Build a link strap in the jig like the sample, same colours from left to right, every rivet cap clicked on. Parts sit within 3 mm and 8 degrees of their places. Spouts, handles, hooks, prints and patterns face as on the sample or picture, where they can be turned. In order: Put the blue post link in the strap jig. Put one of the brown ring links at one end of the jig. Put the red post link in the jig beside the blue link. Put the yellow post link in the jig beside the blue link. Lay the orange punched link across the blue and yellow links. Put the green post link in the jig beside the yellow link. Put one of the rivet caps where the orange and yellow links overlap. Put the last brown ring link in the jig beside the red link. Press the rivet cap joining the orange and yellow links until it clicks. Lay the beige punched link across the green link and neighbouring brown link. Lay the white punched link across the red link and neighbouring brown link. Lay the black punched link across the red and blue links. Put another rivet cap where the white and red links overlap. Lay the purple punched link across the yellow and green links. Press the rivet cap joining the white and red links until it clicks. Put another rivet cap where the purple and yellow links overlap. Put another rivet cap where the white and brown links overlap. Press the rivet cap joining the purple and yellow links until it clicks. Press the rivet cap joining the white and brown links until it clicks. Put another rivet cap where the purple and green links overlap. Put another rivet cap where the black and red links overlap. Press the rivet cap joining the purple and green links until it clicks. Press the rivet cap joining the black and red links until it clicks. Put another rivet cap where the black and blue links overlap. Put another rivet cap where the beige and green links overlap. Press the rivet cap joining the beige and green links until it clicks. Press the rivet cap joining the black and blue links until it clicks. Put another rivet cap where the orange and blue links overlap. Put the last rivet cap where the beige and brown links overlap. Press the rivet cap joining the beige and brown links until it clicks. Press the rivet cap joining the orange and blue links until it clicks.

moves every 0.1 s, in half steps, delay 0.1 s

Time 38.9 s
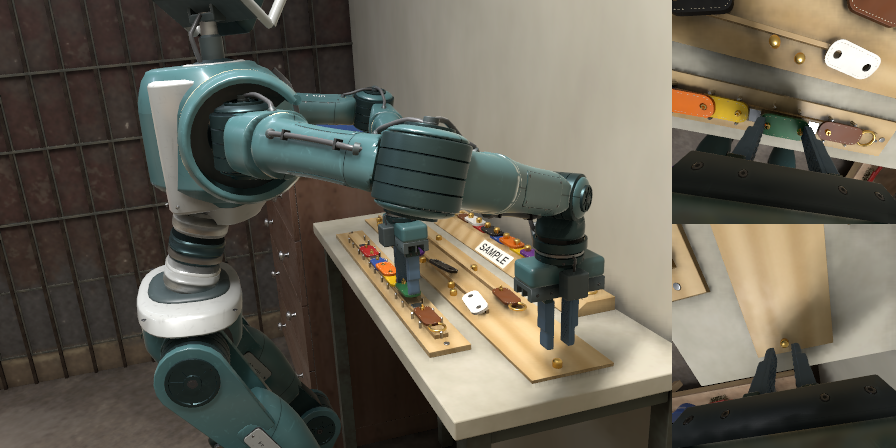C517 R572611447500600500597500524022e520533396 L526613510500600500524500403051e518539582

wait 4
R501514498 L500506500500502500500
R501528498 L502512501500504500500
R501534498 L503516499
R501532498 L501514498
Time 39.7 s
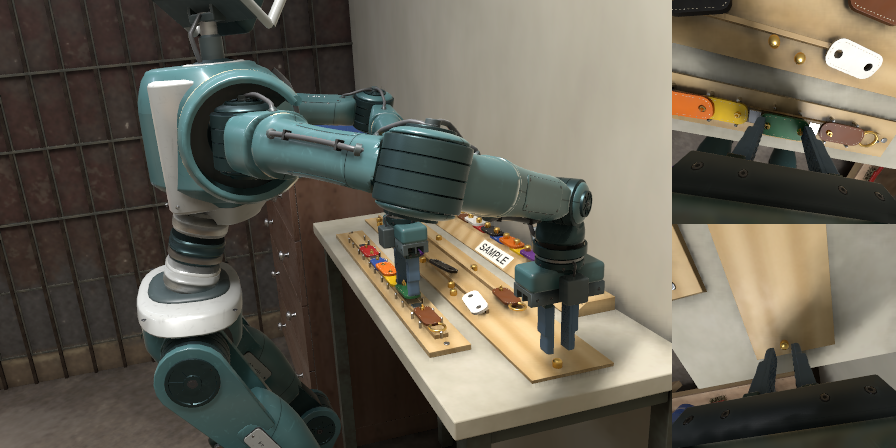C517 R572614447500600500597500524022e521533396 L526614511500600500522500403051e518539582

R501524498 L500510500
R500516500 L500506500
hold
R500502500
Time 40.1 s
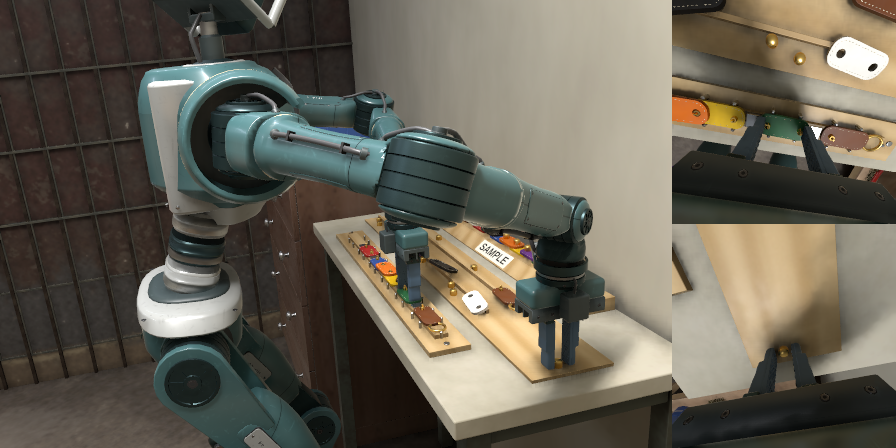C517 R572619446500600500597500524022e522535397 L526616510500600500522500402051e518541581

hold
hold
R500500500500500500478 L500500500500500500508
hold
hold
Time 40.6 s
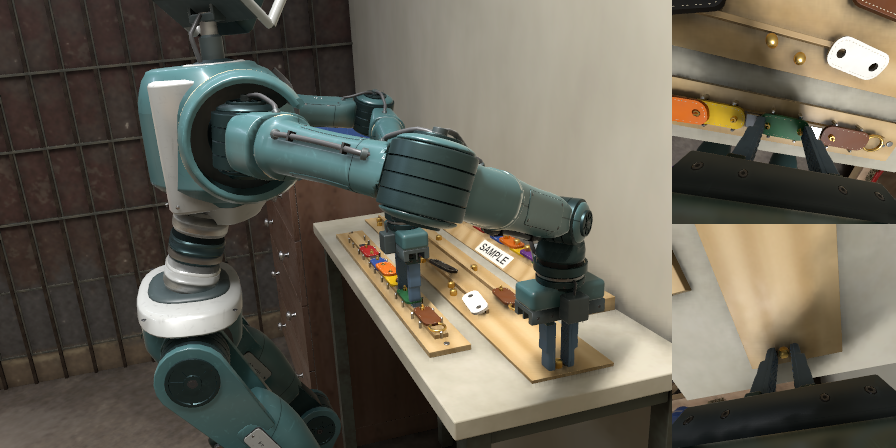C517 R572619446500600500597500524015e522535397 L526616510500600500522500402055e518541581

hold
L500498500
L500492500
R500488500 L504480500500496500500
R500470500 L510468498500488500500
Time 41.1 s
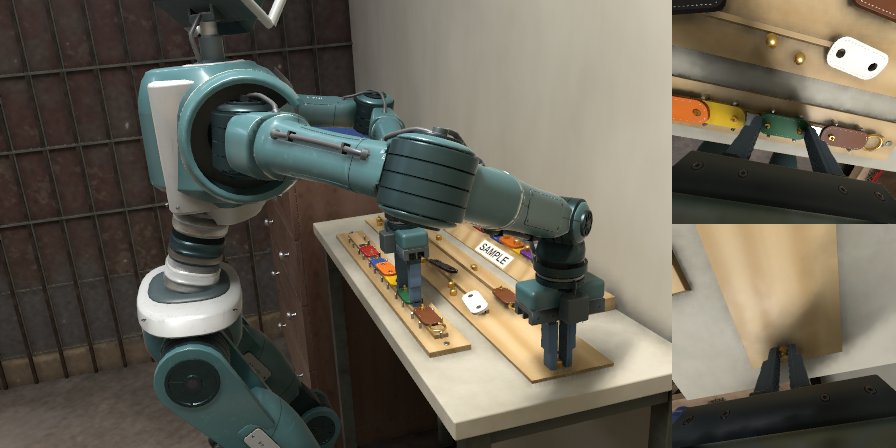C517 R572619446500600500597500524013e522535397 L526615510500600500522500402059e518540581

R499456502 L530466495499468502482
R499452502 L559476491499440502500
R500462500 L582486487499418502500
R500478500 L590496484501408503500
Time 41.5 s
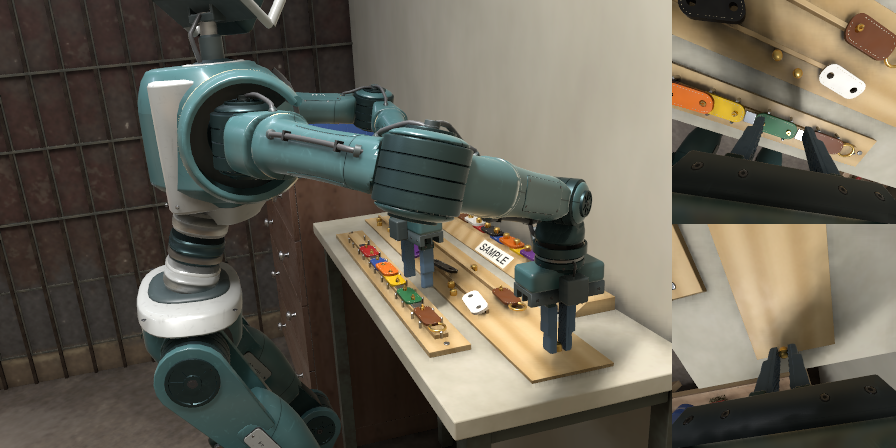C517 R572611447500600500597500524013e520533396 L533609509500600500544500410049e518538581

R500492500 L593500483502404501500
L593500483500402500500
L592502485500404500500
R500500500 L589504486500408500500
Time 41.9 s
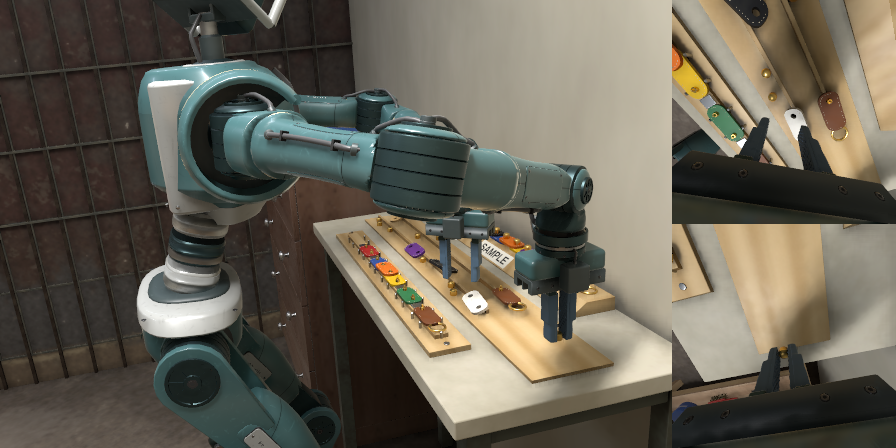C517 R572608446500600500597500524013e520532395 L552609506500600500591500459041e519540572

L575506487500424500500
L550504490500448500500
L528504494500472500500
hold
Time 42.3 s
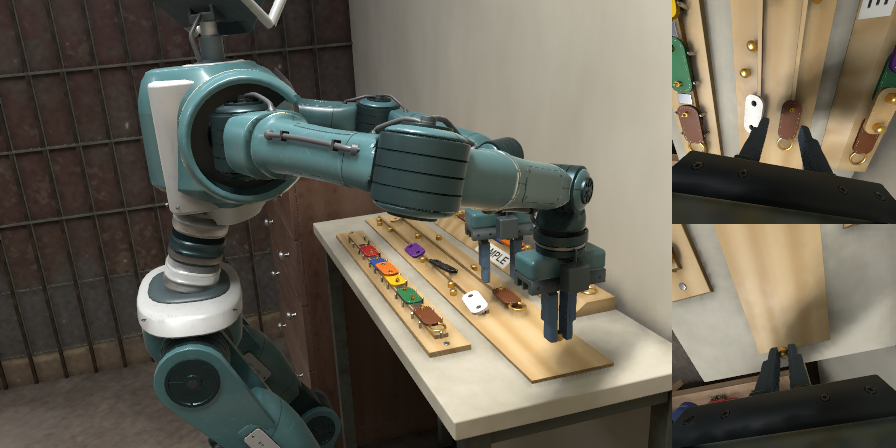C517 R572609446500600500597500524013e520532395 L567609504499600500599501513041e519542559

L503500499499498497500
L500500500
hold
hold
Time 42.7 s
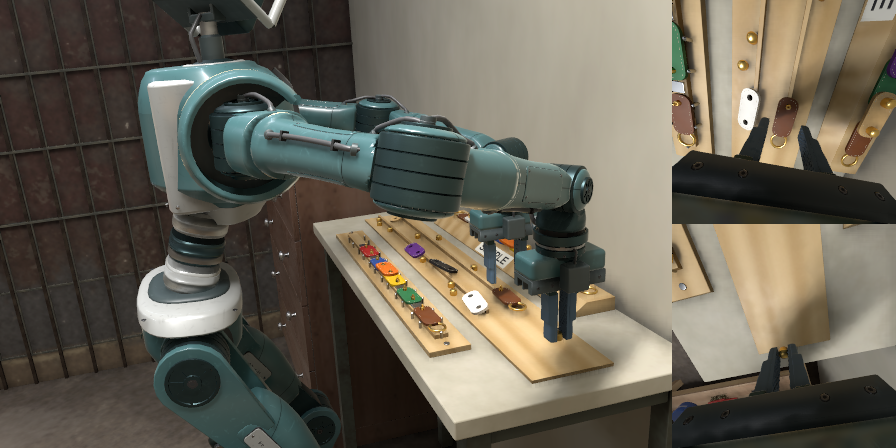C517 R572608447500600500597500524013e520532395 L568609504500600500598500518041e519542558

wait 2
L502514501
L503528499500502500500
L501534498
L501532498
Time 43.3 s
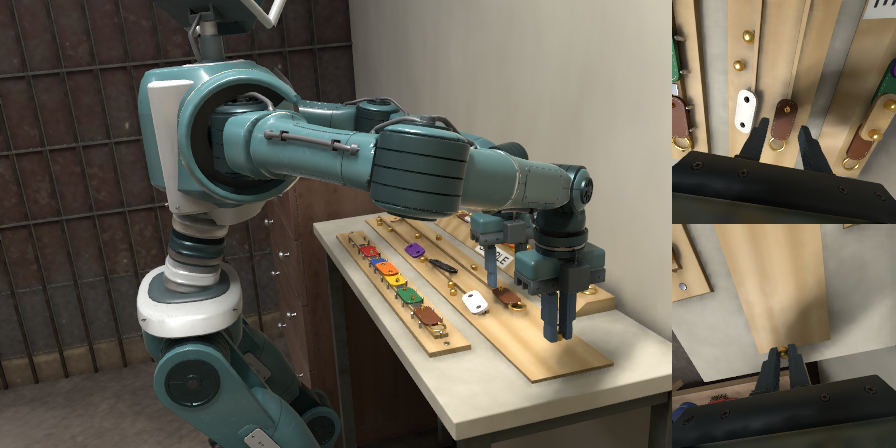C517 R572608446500600500597500524013e520532395 L569612504500600500598500517041e519543557

L500524500
L500516500
L500508500
hold
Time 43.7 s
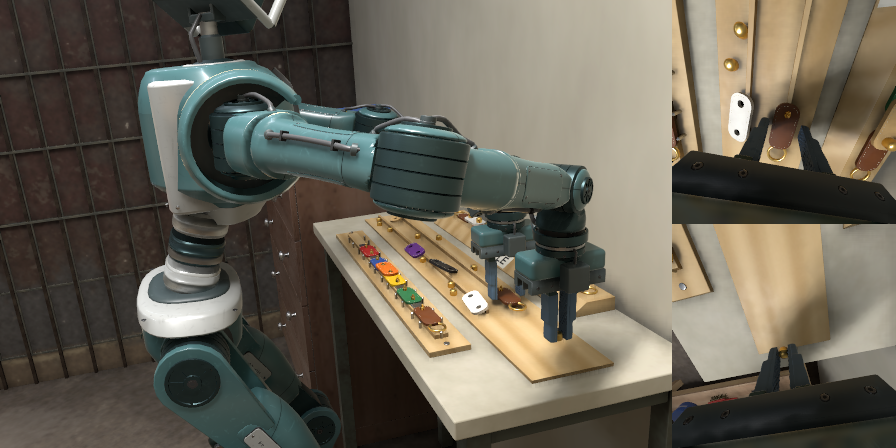C517 R572608446500600500597500524013e520532395 L569618504500600500599500517041e518546556

L500500500
hold
L500500500500500500460
hold
hold
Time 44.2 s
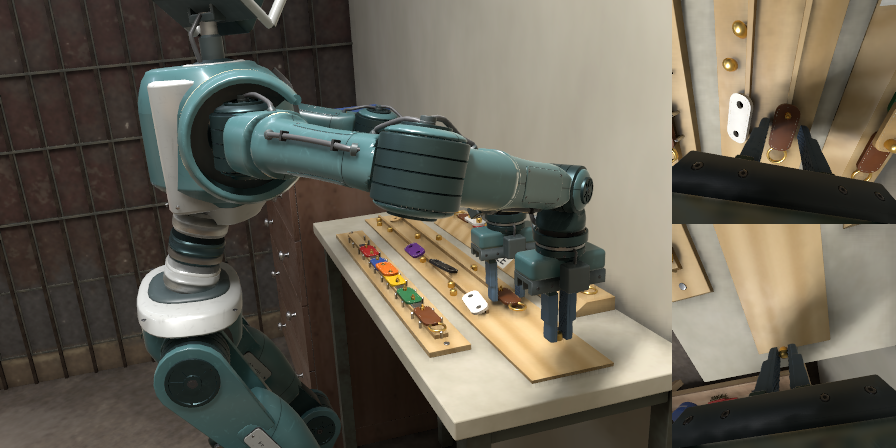C517 R572608446500600500597500524013e520532395 L569618504500600500599500517035e518546556

hold
R499500502
R495498509
R488498519 L500496500
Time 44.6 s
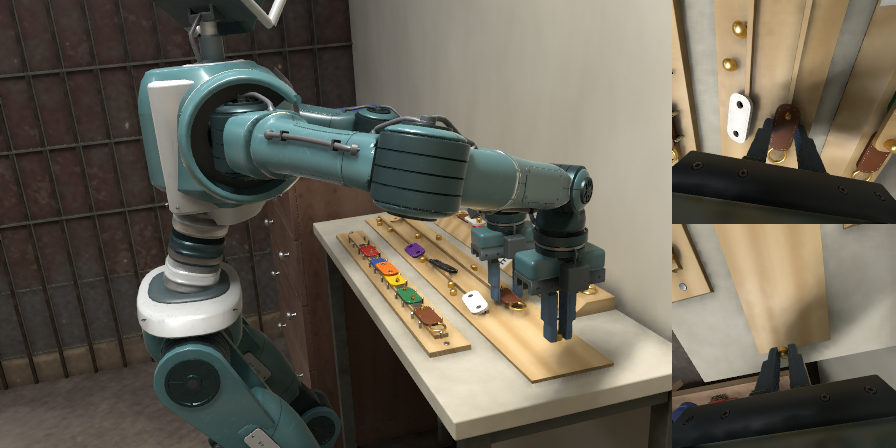C517 R572608447500600500597500524013e520532395 L569618504500600500599500517031e518546556

R475498543e510492507 L500482500
R462500564 L498468504500504500500
R454500578 L488460519500516500500
R452500579 L475460539500534500500
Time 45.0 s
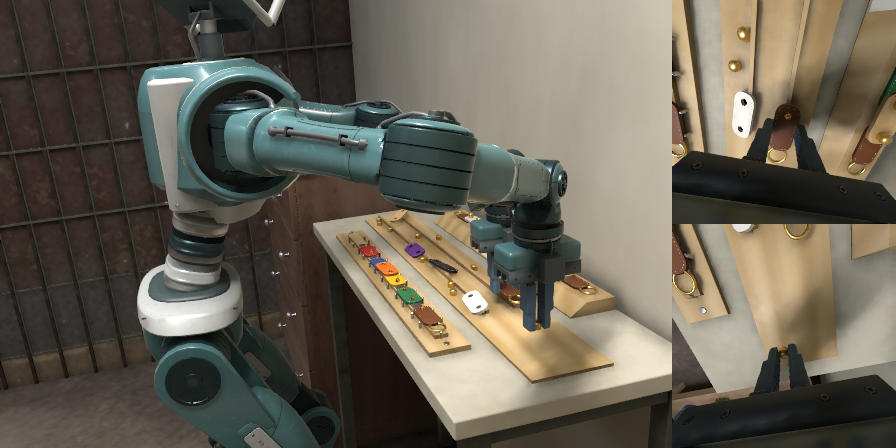C517 R565608457500600500597500524013e522531397 L568614504500600500599500514031e518544557

R453498579 L455472569500564500500
R453500579 L436486595501590498500
R453500579500500500500e537500542 L425496612501606498500
R452500579e538500547 L420498616501612498500
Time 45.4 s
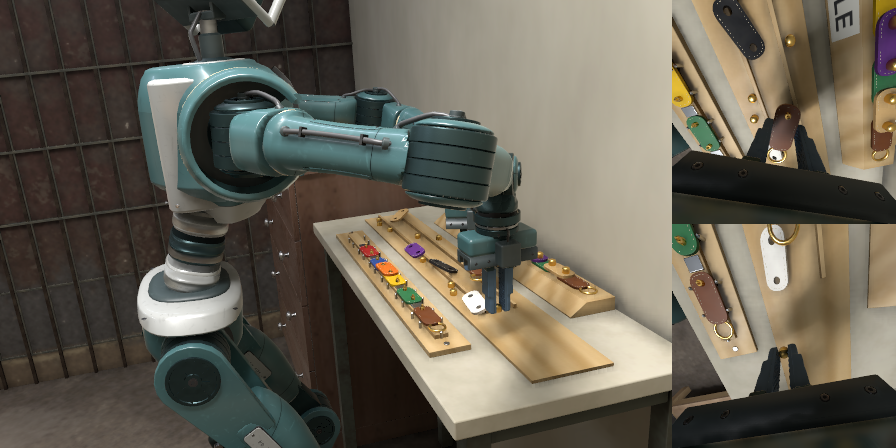C517 R555608473500600500597500524013e528533404 L558609520501600500593499464031e519539578

R453500579e539506555 L419502618502614501500
R453500579e540506562 L419502620503614499500
R452500581 L420502621503614499500
R452500581 L419502620503614499500e419478611
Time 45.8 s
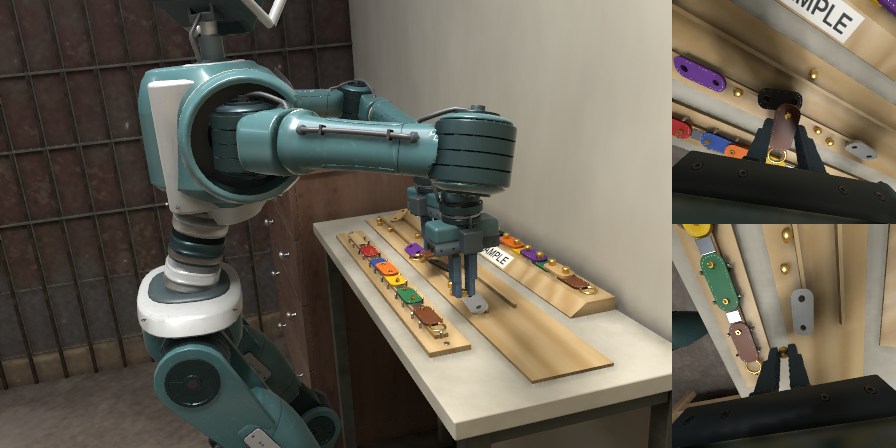C517 R546608488500600500597500524013e537533415 L542608541501600500547500412031e509536606

R452500581 L420502621503614499500e406474604
R453500579 L420502621503614499500e394476598
R453502577500500500500 L421502619503612499500e386478587
R455500576 L423502615503610499500
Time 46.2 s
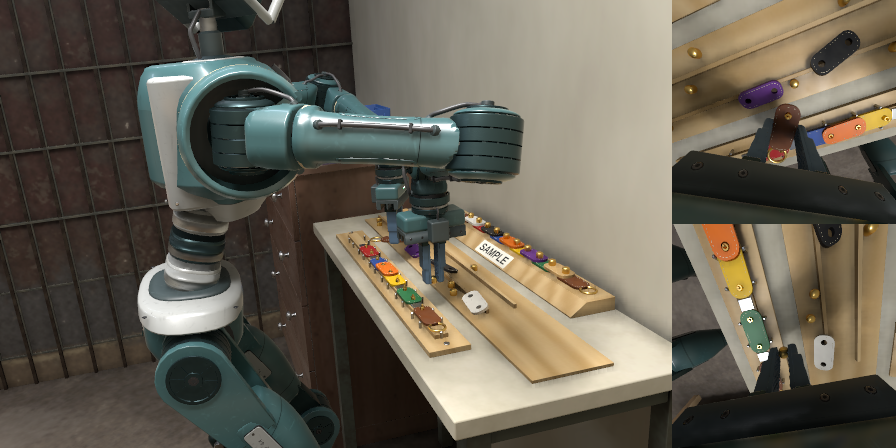C517 R535608507500600500597500524013e544534432 L523609569501600500457500410031e489531628

R454500578 L425502612503608499500
R453500579 L430502608502602501500
R454502578 L446512580502576501500
R458502571 L468524548502546501500
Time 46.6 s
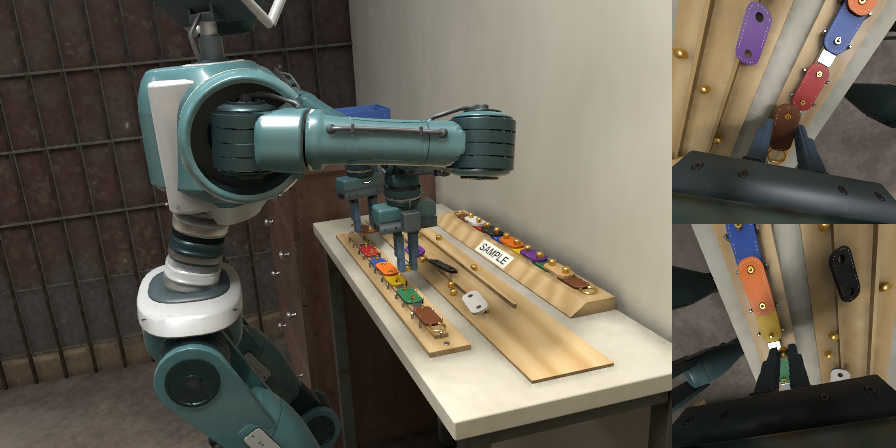C517 R524608524500600500597500524013e547538450 L507609591500600499408500462031e461529641

R469506554 L486526522502524501500
R482512534 L495520509
R493514514 L500512500
R498510504
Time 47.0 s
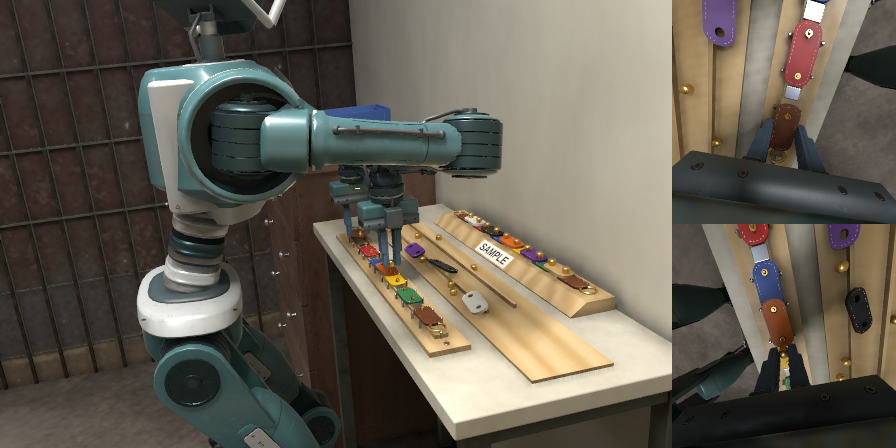C517 R518610534500600500597500524013e546540463 L504614595500600500403500477031e453531643

R500506500
hold
hold
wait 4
R501502507 L500504500504500500500
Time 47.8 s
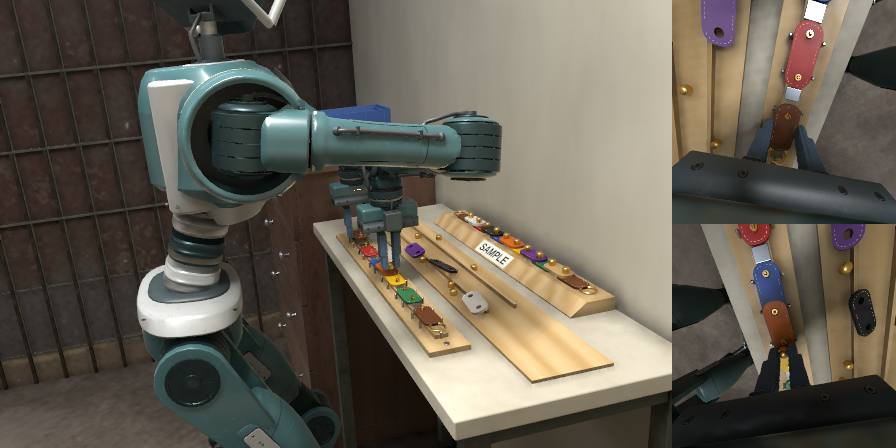C517 R518611534500600500597500524013e546541464 L504614595500600500403500476031e454531643

R501504514 L500510500506502501500
R500508513498500499500 L498514499
R499510506 L500514500502500501500
R500508500 L500510500
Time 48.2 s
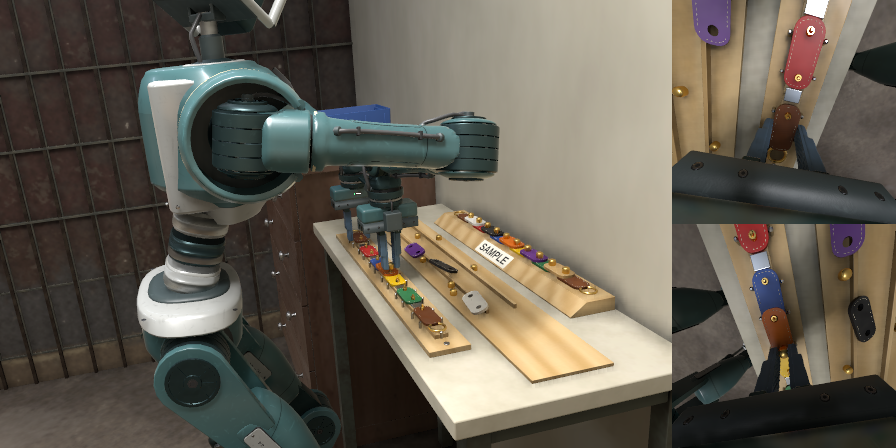C517 R518612536500600499597500524013e545542466 L504616595499600503403500477031e456531642

R501506498 L500506500
hold
hold
hold
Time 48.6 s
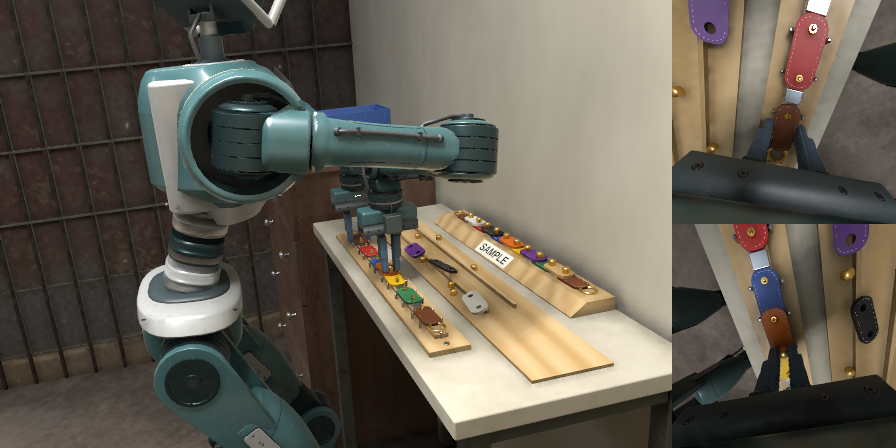C517 R518613536500600499597500524013e545543467 L504617595499600503403500477031e457532642

R500500500500500500510 L500502500500500500510
R500500500500500500507 L500502500500500500508
L500500500
hold
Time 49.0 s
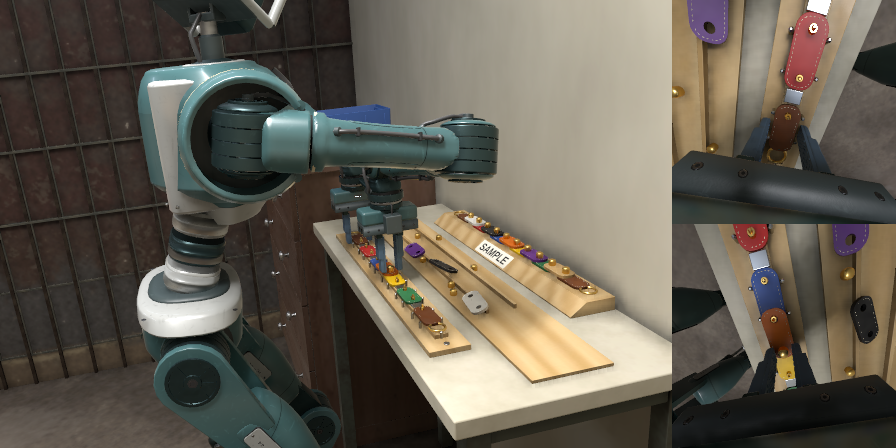C517 R518613536500600500597500524020e545543467 L504617595499600503403500477039e457532642

hold
R500498500 L500494500e503492499
R500494500 L500486500
R500488500 L503470504501504498500
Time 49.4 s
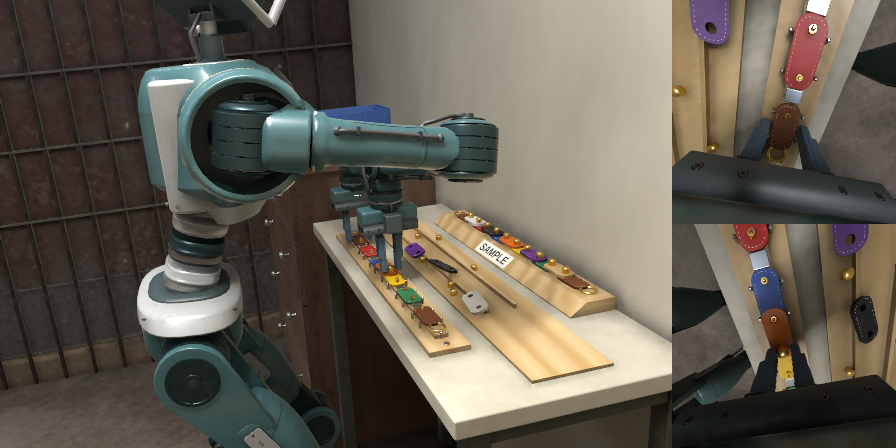C517 R518613536500600499597500524020e545542467 L504617595499600503403500477039e457531642

R500482500 L511460517502508496503
R499486502 L529466547502522492500
R499494502500500500480 L547478574503538490500
L560490595505548487500
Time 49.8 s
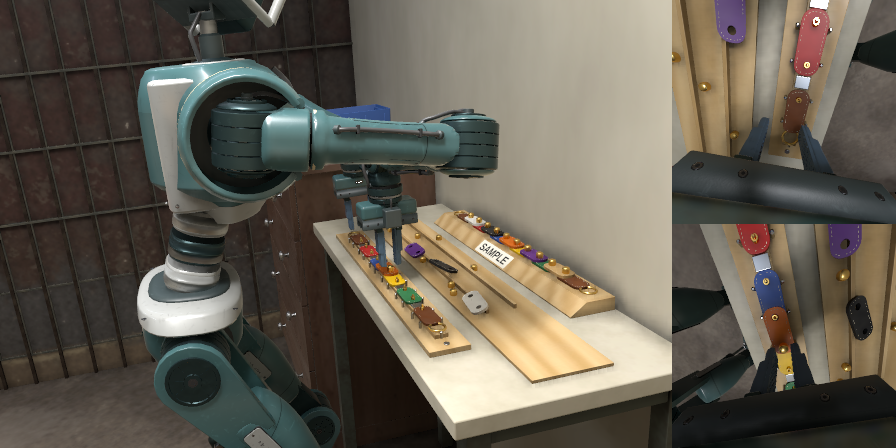C517 R518610536500600500597500524020e545541466 L508610602503600504401504488042e452529643

R500500500 L566496603508552484500
R500506500 L566500605511554483500
R500510500 L566500605513554484500
R500516500 L564502602512552486500
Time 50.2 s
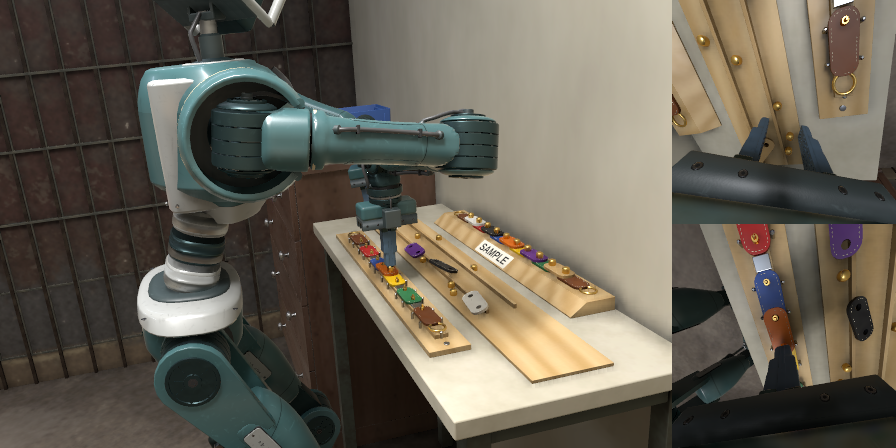C517 R518610536500600500597500524000e545541467 L519609620514599505403512521042e447529643

R501522498 L559504594514548487500
R501528498500500500500e498512499 L545504569510536489500e514496499
R500534496 L529504543508522493500
L515502519
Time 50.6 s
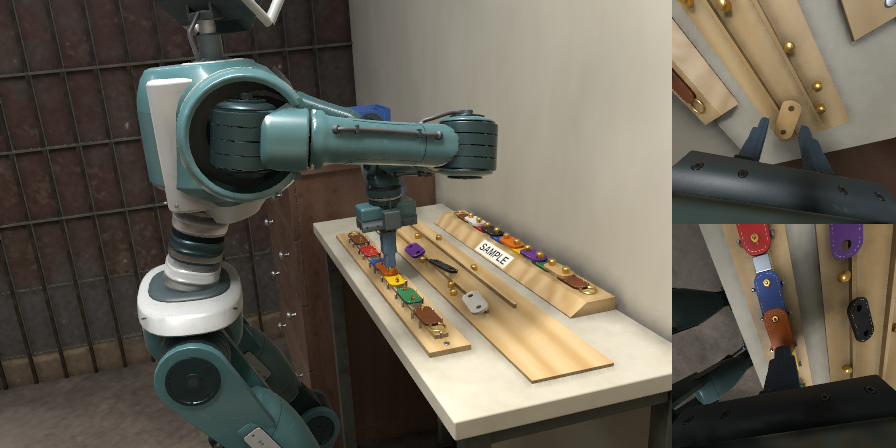C517 R518611536501600500597499524000e545541467 L531609640525597507418518554042e449529643

hold
L502502501500502500500
hold
hold
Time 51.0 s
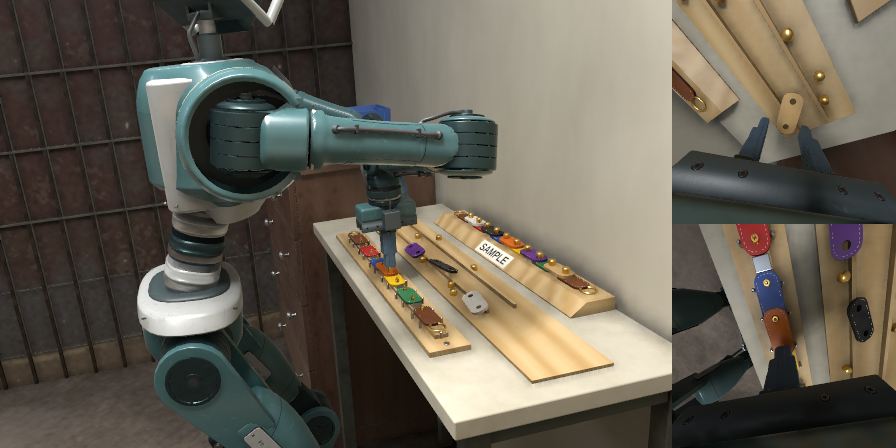C517 R518611536501600501597499524000e545541467 L532610642526596507420518557042e449529643

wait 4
L504502500
hold
hold
hold
L503516504500500504500
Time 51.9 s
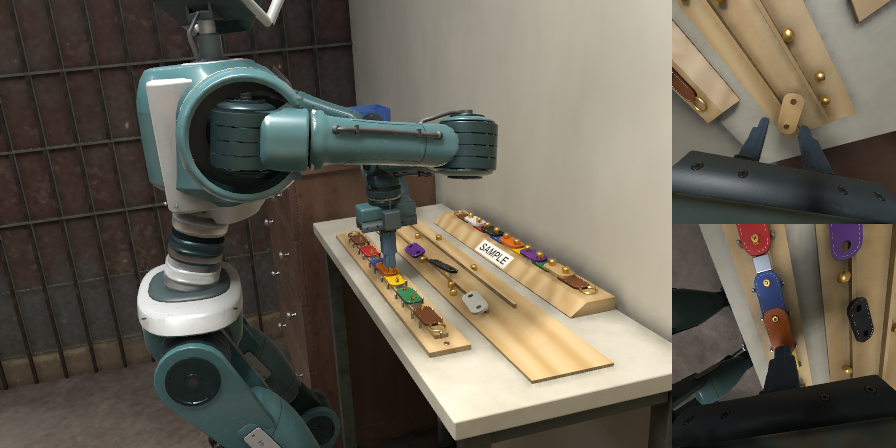C517 R518611536501600501597499524000e545541467 L532610641526596507420518557042e450529643

L504532505
L505538503500500504500
L504536502
L504528502
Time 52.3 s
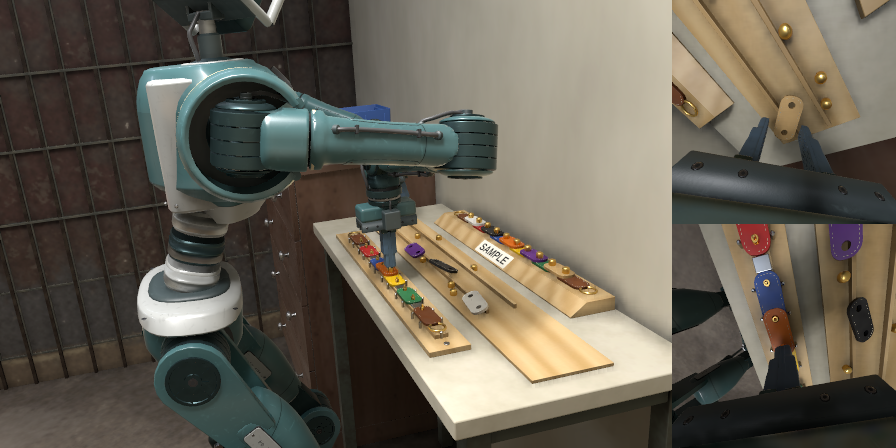C517 R518611536501600501597499524000e545541467 L533614642524597507419516557042e453530643

L502518501
L502508501
L502504501
hold
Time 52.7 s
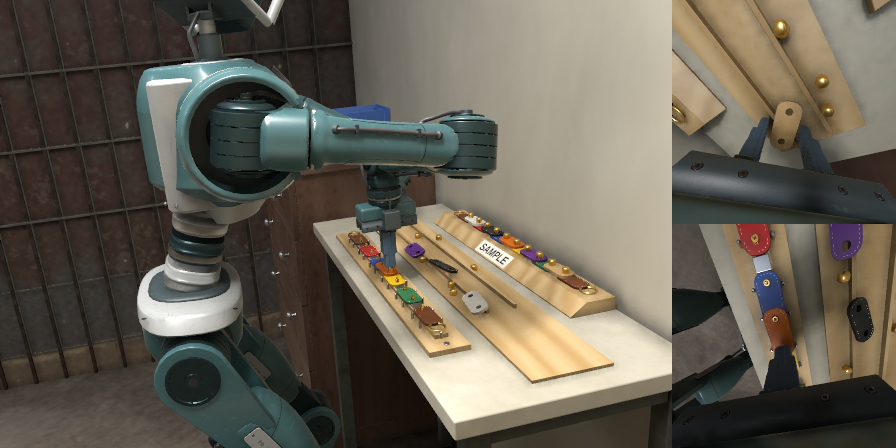C517 R518611536501600501597499524000e545541467 L533618642524597507419515557042e454531643

hold
R501516498 L504502502500500500460
R502500496499500502540 L504500502500500500460
R503494495499502502540 L502500501500500500460
R506490489500506500540 L500496500
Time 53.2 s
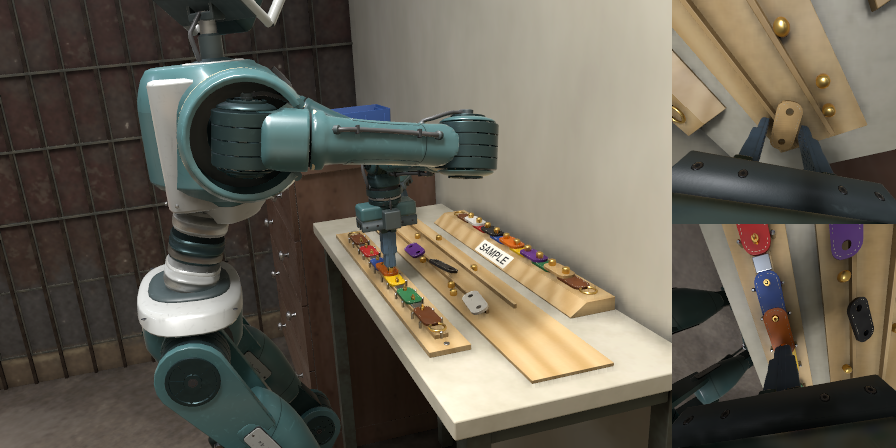C517 R518611536500600500597500524003e545541466 L533619642524597507419515557042e454531643

R516488474500512500540 L498482499500500500463
R527490458500520500540 L499468497
R534494444500524500540 L499460481499498502500
R535498439500526500540 L497460458498494504500
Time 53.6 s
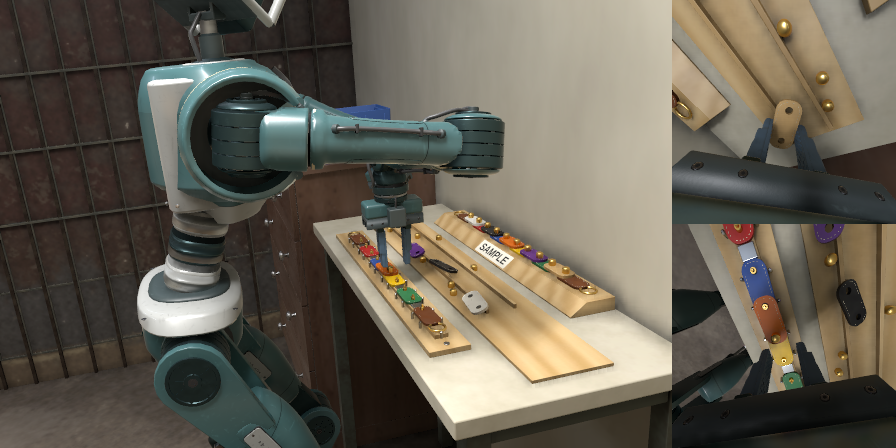C517 R522609531500600500599500515039e546540460 L533615642524597507419516557031e453530643

R537500438500528500532 L497472417495486504500
R537502438500528500500 L495488382493480505500e531490494
R536502440500528500500 L492500360493478505500e550488490
R536500440500528500500 L493502356493476505500
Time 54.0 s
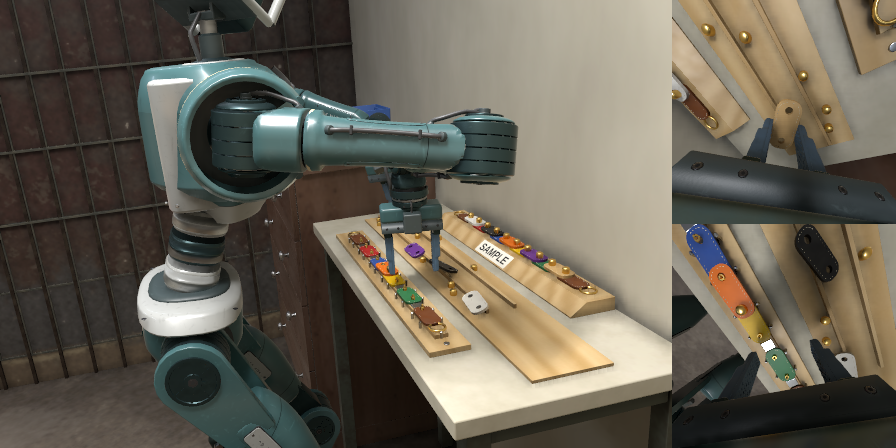C517 R530608518500600500600500496075e546539445 L533609626521598507414515549031e455528642

R536500440500528500500 L491502355492476507500
R539500439500528500500 L491502355492476507500
R537502438500526500500 L493502356492476507500e596500460
R537500438500526500500 L493502356492474507500e601502450
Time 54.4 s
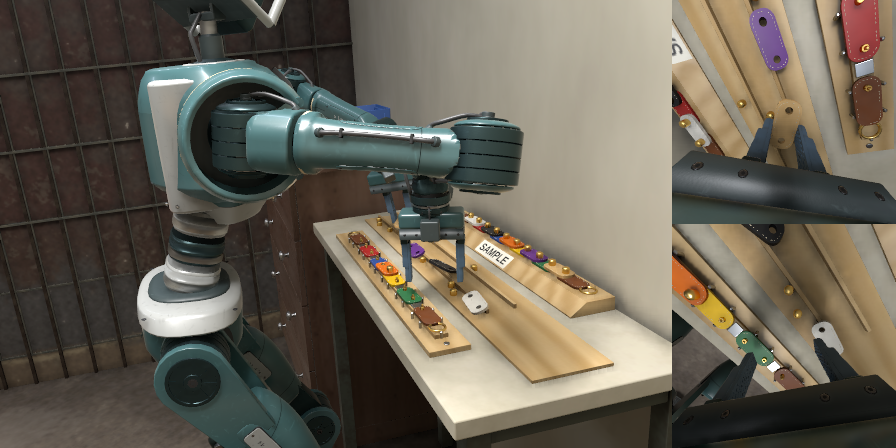C517 R538608505500600500597500475080e543538431 L531609596516599506406513533031e470527638

R537500438500528500500 L493500356492474507500e603504437
R538500441500528500500 L491500355494476508500
R538502441500528500500 L491500355494476506500
R537502438500526500500 L493502356494474506500
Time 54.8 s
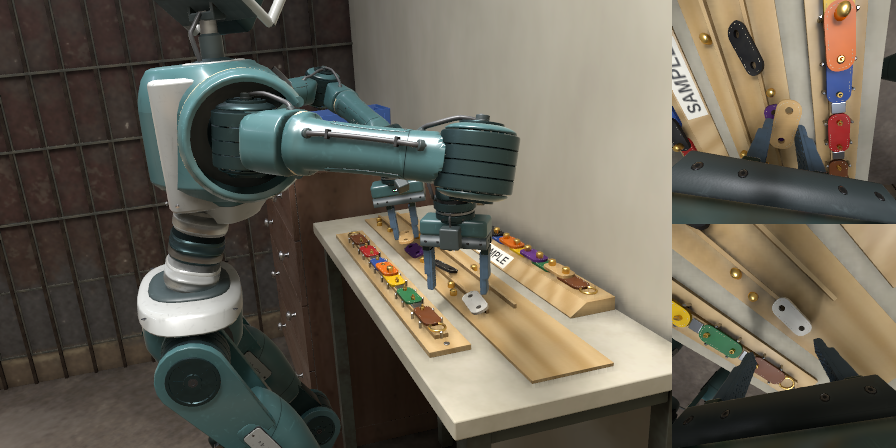C517 R546608492500600500590500456080e538537418 L531609566510599504402510515031e492528625

R537500438498526499500 L492502358494474506500
R537500438498528499500 L492500358494476508500
R538500441500528500500 L492498358494476506500
R539500439500528500500 L492500358496476507500e551518378
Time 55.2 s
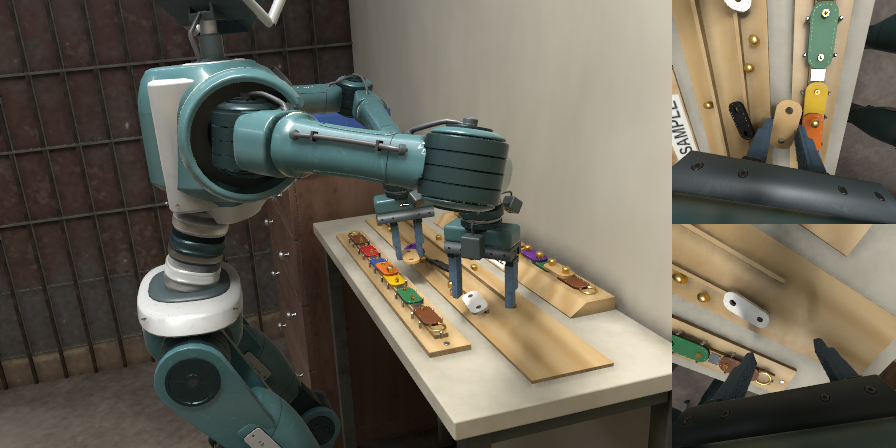C517 R554608479500600500580500440080e532536409 L530609536506600503400506497031e510534604

R537500438500526500500e476490469 L493500363496478507500e539516376
R537500438500526500500 L493502376496480507500
R536500444500526500500 L494510413496484503500
R532500449500524500500 L497518451497492501500
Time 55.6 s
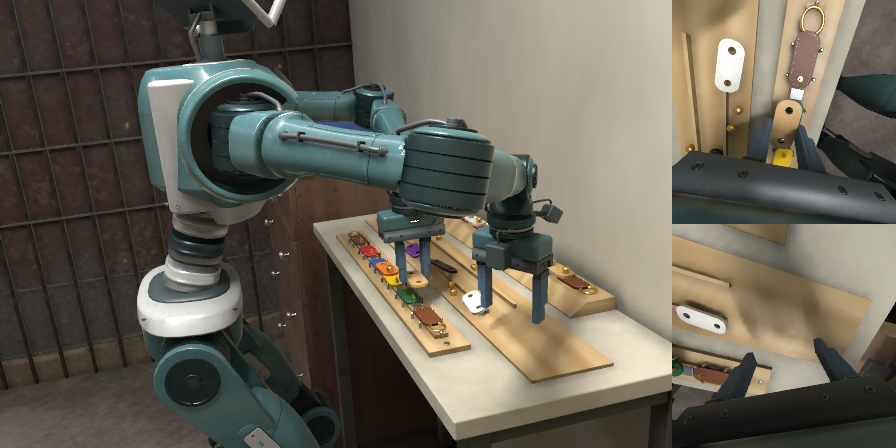C517 R562608466500600500566500425080e527534402 L529609507500600501402501480031e519537579

R522500462500518500500 L501516480
R515500476500510500500 L501512494500498500500
hold
R504500497498502499500 L500502500500500500500
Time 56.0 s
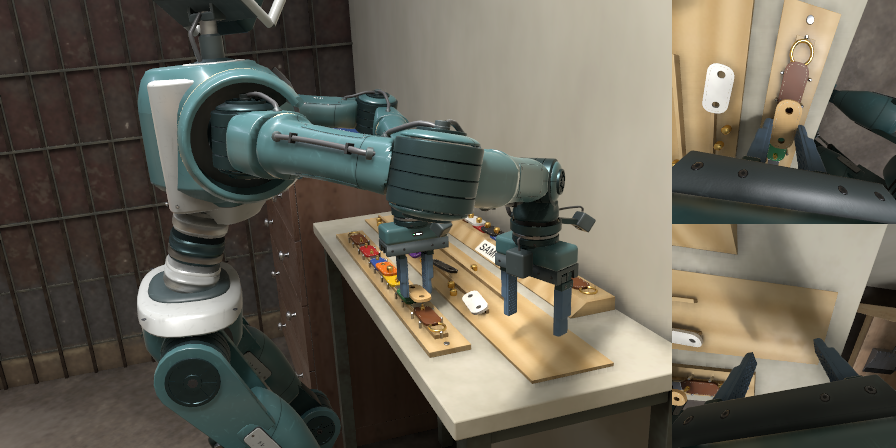C517 R567608458500600500555500417080e524534399 L528612501500600500403500476031e519540572

R500500500
hold
hold
hold
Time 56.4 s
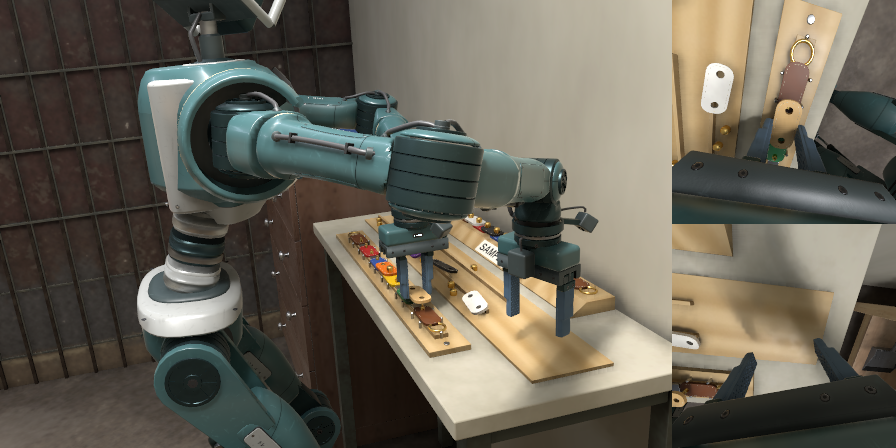C517 R568608458500600500555500416080e524534399 L528612501500600500403500476031e519540572

hold
hold
hold
L497500501
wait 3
L500506500
L500514500500502500500
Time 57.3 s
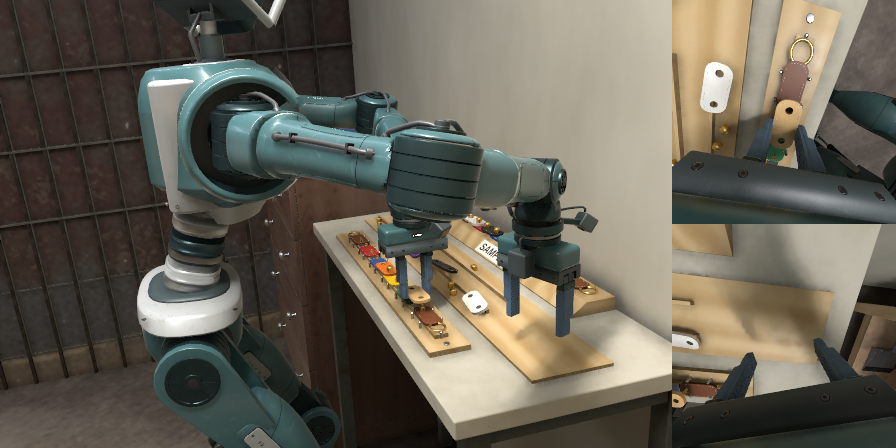C517 R568608458500600500555500416080e524534399 L528612501500600500403500476031e519540572

L500518500
L500516500
L500512500
L500508500
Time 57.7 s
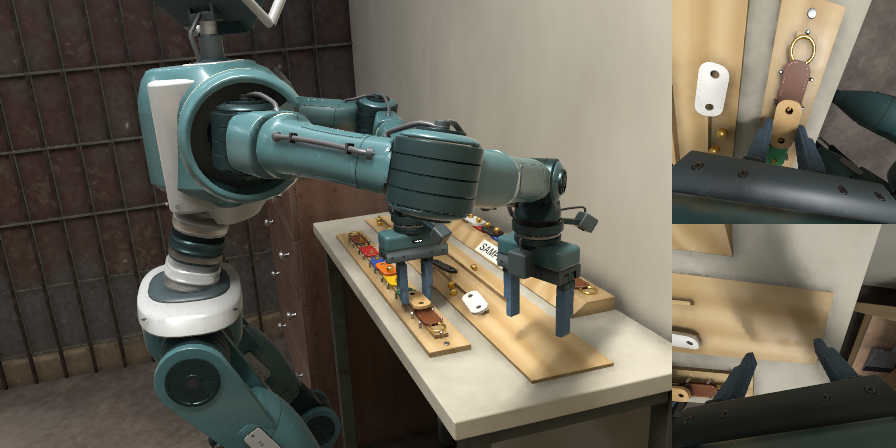C517 R568608458500600500555500416080e524534399 L528615501500600500403500477031e519542572

hold
L500502500
hold
hold
L500500500500500500510
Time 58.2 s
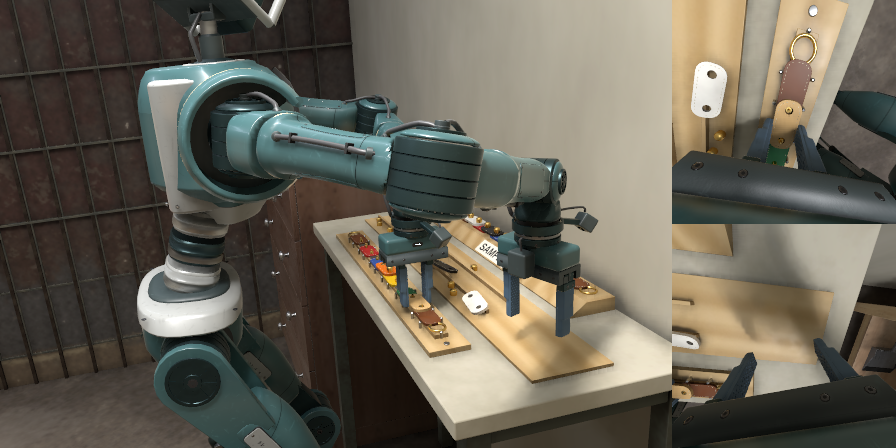C517 R568608458500600500555500416080e524534399 L528616501500600500403500477031e519542572

L500500500500500500508
hold
hold
L500496500
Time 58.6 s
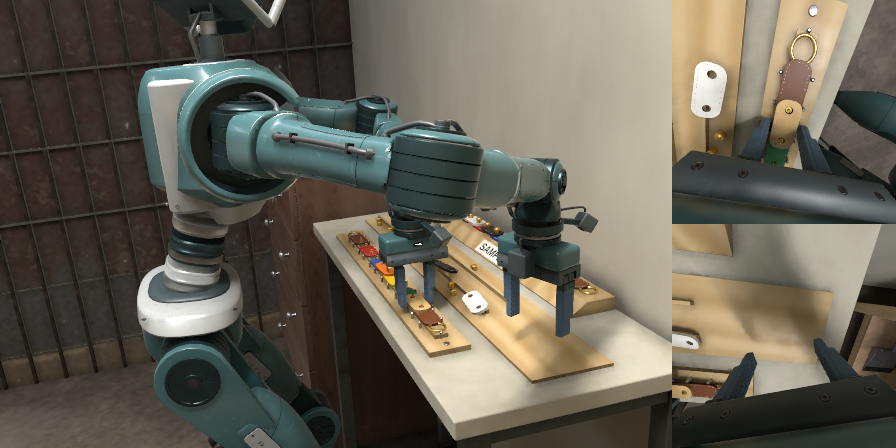C517 R568608458500600500555500416080e524534399 L528616501500600500403500477039e519542572

L500492500
L502480501500496500500
L506466501501490498500
L518464500499472493540
